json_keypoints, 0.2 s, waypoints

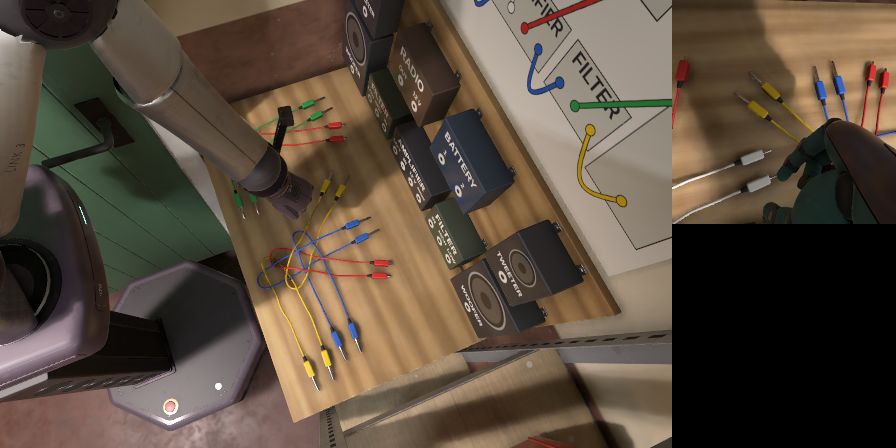R 455 101 95, -26 45 -85, 71 -51 -49, 12, tips 15 27 125, 15 65 125, 6 44 75, -10 40 66, -22 39 59. Base. Camera 404 -233 892, 15 27 -95, 92 -38 4
{"arm": {"points": [486.2, 46.9, 198.0, 443.6, 109.2, 103.3, 466.5, 92.9, 87.7], "thumb": [14.8, 27.5, 124.6], "index": [15.1, 65.5, 125.3], "middle": [6.3, 43.7, 74.5], "ring": [-10.0, 40.3, 66.0], "little": [-21.6, 38.9, 59.5]}, "base": [0.0, 0.0, 0.000]}

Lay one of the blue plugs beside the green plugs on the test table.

{"arm": {"points": [480.2, 45.7, 205.5, 452.9, 100.5, 101.1, 473.0, 78.6, 89.3], "thumb": [15.3, 27.8, 124.0], "index": [14.5, 66.2, 125.3], "middle": [6.3, 43.6, 74.2], "ring": [-10.1, 40.3, 66.0], "little": [-21.4, 38.9, 59.6]}, "base": [-0.1, -0.2, 0.000]}
